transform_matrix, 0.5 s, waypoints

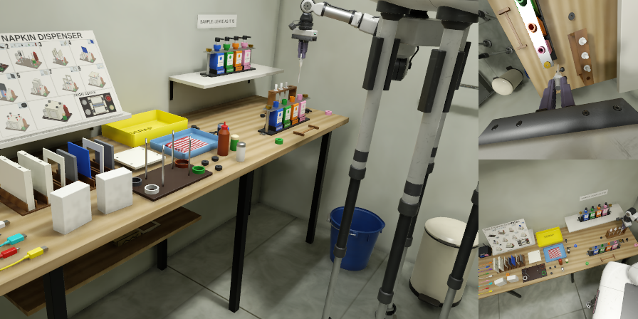R 766 96 303, 0 0 -100, 87 49 0, 10. Base. Camera -1061 1085 581, 86 -34 -38, -33 -94 8
matrix: -0.491 0.871 0.002 0.766 0.871 0.491 0.000 0.096 -0.001 0.001 -1.000 0.303; gripper: 0.010
base: 0.000 0.000 0.000

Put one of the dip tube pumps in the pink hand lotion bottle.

matrix: -0.483 0.876 -0.001 0.697 0.876 0.483 0.000 0.114 0.000 -0.001 -1.000 0.275; gripper: 0.000
